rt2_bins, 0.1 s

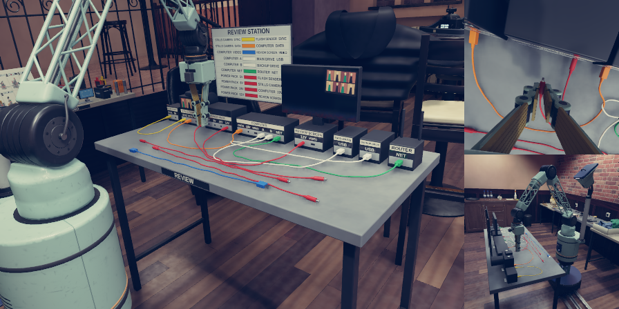R 724 218 70, -1 1 -100, 11 -99 -1, 11. Base. Camera -251 -874 466, 67 65 -36, 67 -74 -8

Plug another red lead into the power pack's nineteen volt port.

0 137 123 123 128 128 124 255 128 128 128
